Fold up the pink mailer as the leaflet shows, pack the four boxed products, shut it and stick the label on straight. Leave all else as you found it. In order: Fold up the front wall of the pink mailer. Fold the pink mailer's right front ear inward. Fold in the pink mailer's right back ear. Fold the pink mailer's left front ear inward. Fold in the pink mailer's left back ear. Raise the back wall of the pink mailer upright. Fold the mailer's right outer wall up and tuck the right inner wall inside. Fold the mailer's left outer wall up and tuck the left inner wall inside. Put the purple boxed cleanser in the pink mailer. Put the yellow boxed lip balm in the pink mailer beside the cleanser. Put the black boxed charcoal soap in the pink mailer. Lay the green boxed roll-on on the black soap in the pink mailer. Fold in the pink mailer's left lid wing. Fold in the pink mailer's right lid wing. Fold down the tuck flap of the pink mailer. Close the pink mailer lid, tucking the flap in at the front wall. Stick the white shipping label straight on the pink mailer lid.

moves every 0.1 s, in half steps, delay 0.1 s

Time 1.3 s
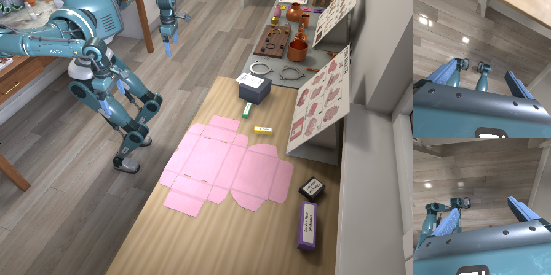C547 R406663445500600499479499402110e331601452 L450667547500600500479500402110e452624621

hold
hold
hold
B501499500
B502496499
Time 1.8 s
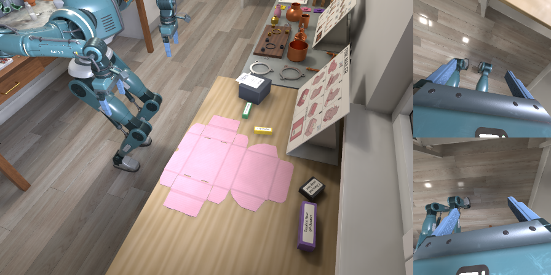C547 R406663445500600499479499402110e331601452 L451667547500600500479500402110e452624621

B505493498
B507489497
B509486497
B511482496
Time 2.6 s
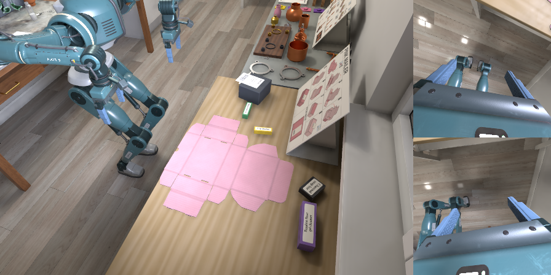C547 R408663432500600499478499403110e333601440 L454667533500600500478500403110e457624608

B520469493
B521467492
B522466492
B523464491
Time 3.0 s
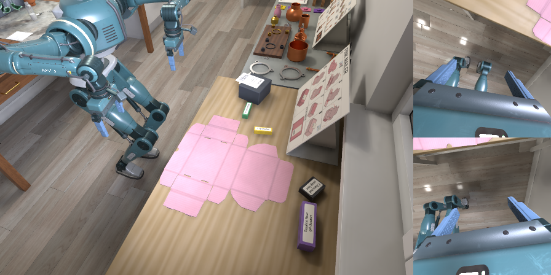C547 R410663417500600499476499403110e336601426 L459667516500600500476500403110e463624591

B524462491
B525461490
B526460490
B526459490
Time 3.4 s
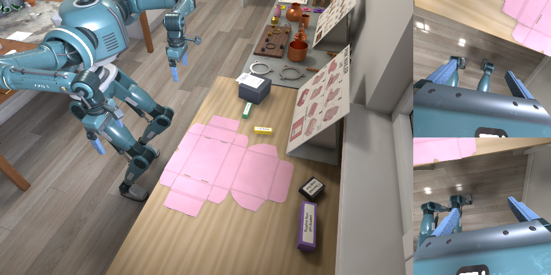C547 R412663398500600499473499404110e338601409 L463667496500600500473500404110e470624570

B526459490
B526459490
B526459490
B526460491
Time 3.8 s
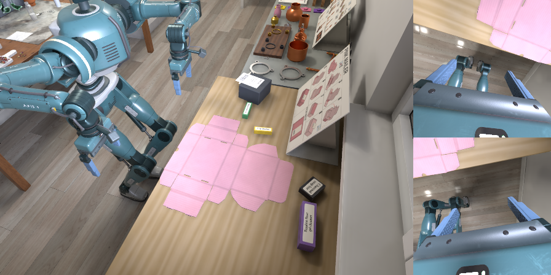C547 R414663377500600499470499405110e340601390 L468667474500600500470500405110e477624548

B525461491
B524462491
B523463491
B523464491
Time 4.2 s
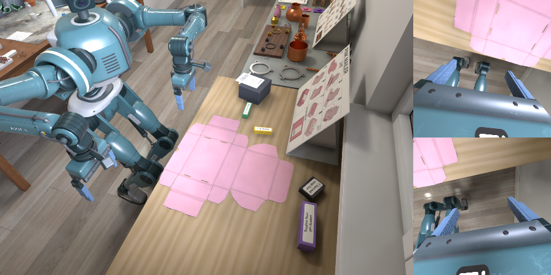C547 R415663357500600499468499405110e342601372 L472667452500600500468500405110e483624526

B521467492
B520469493
B518471493
B517474493
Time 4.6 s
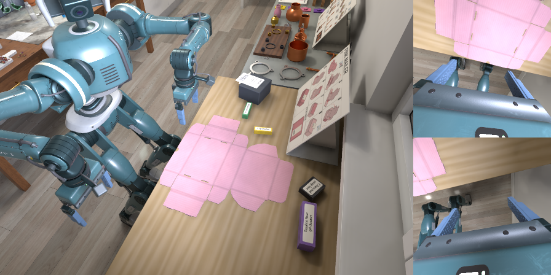C547 R416663340500600499465499406110e343601357 L475667433500600500465500406110e487624507

B515477494
B514480495
B512482496
B509485497
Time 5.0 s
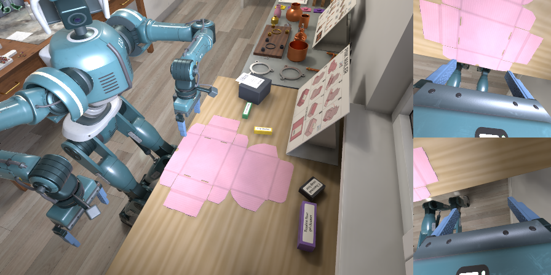C547 R416663327500600499464499407110e343601346 L476667420500600500464500407110e490624493

B507489497
B505492498
B503495499
hold
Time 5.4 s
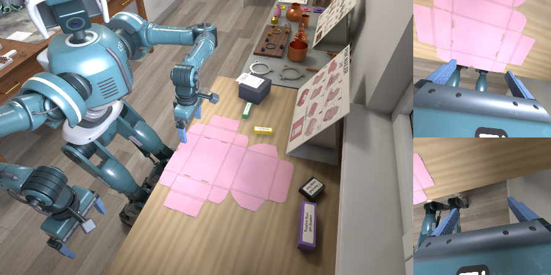C547 R416663321500600499463499407110e343601340 L477667413500600500463500407110e492624486

hold
hold
hold
hold
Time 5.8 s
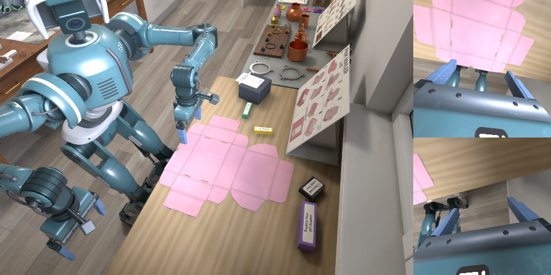C547 R416663321500600499463499407110e343601339 L477667413500600500463500407110e492624486

Re497510497
Re496536488
Re494554483
Re495558483
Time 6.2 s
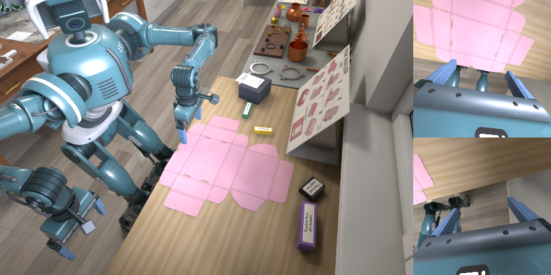C547 R416663321500600499463499407110e343604338 L477667413500600500463500407110e492624486

Re498550487
Re502546488
Re502542490
Re503534492
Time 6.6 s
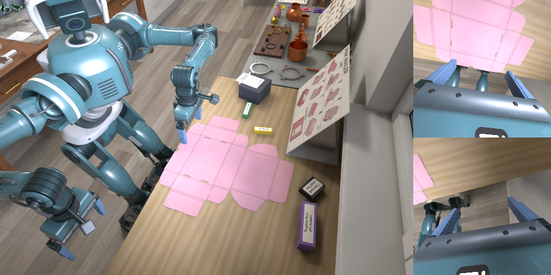C547 R416663320500600499463500407110e342615335 L477667413500600500463500407110e492624486

Re502528494
Re502528494
hold
Re501518496
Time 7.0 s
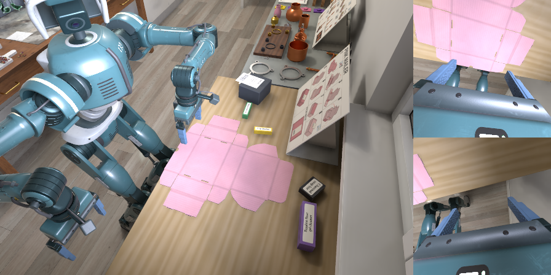C547 R416663320500600500463500407110e343621334 L477667413500600500463500407110e492624486

hold
Re504518495
hold
Re503516497 Le502500501
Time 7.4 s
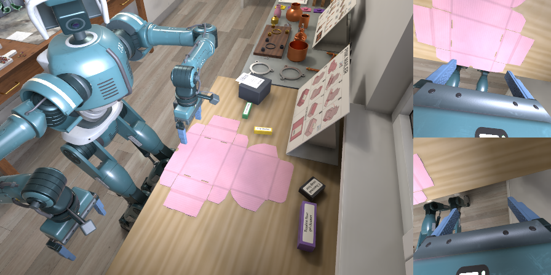C547 R416663321500600500463500407110e343624334 L477667413500600500463500407110e492624486

hold
R500498500
Re503510499 Le502500501
R500500500500500500460 L500500500500500500480
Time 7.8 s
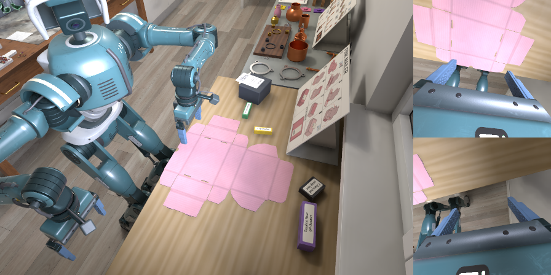C547 R416663321500600500463500407110e344626333 L477667413500600500463500407110e492624486

R510506521498490499460 L512516509501500503500
R523516553498474499460 L532538522504500508500
R534524576498464499500 L548556532505500510500
R537526584498462499460 L552558534505502510500
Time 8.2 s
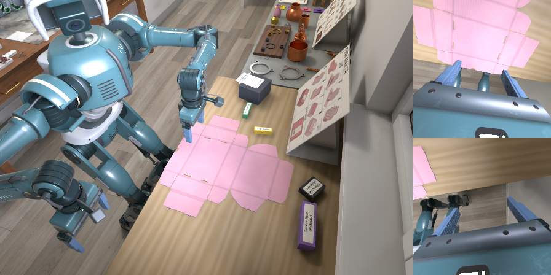C547 R418665325500600499470499404107e345628333 L480671415498600501463500407090e492626488

R536526583498462499460 L550558533505502510500
R535524585498462499460e542502485 L552558534505502510500
R536526583498460499460 L552560534505500510500
R536526583500460500460 L550558533505500510500
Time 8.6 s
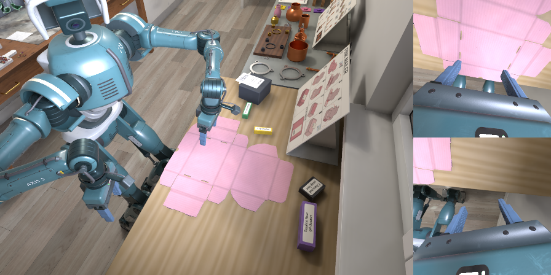C547 R426670345501600497501497400066e352629330 L492684422489599505461500408090e494633494

R536528583500462500468e562496487 L535544526505500508500e502518507
R537526584499462497500e571488488 L519520513e501508504
R537524586497460497500e580490491
R534526587498460499500e589502494
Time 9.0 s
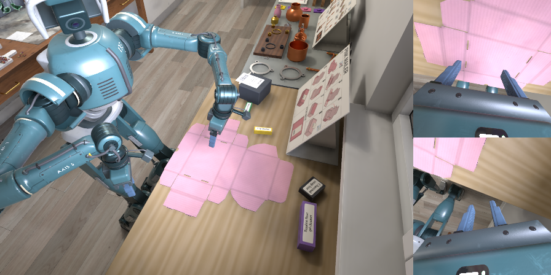C547 R433675360503600496526496403035e366629327 L498692427484598507462501408090e494637497

R536526583500462500500e594506500
R537526584500462500500e598506506
R536526583498462499500
R536524583499462497500
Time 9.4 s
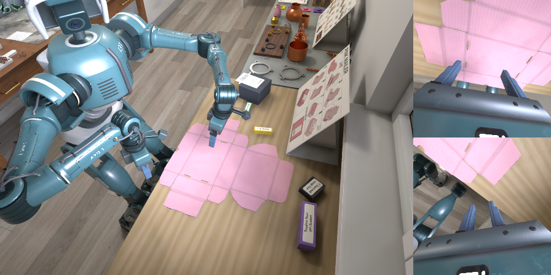C547 R442682380504600496555494417030e386629327 L498692427484598507462501408090e494637497

R536524583499462497500
R536524583499462497500
R537526584498462499500
R536526583498462499500
